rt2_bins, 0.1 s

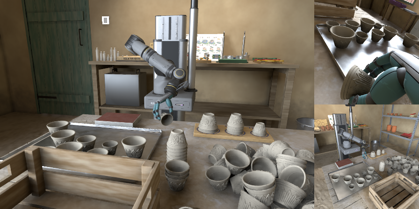R 498 85 91, 39 23 -89, 53 -85 1, 39, tips 13 12 105, 18 65 106, 4 61 105. Base. Camera 1384 247 379, -95 -21 -25, -22 98 0

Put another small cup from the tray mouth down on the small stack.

0 124 145 133 117 138 149 179 128 128 128 128 128 128 128 128 128 128 128 128
